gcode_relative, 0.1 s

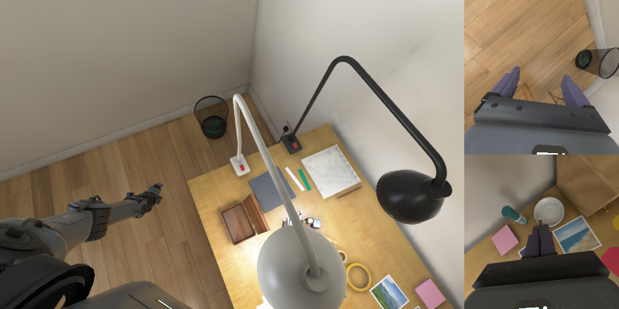R 246 -745 850, 33 -52 -79, -89 -44 -8, 7. L 218 475 548, 30 26 -92, 95 5 32, 84. Base. Camera 209 26 1667, 32 17 -93, 47 -88 0

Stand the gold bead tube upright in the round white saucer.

T1 G91 G1 X-2.4 Y-6.1 Z-1.0 A-1.6 B0.5 C0.6 S0.3
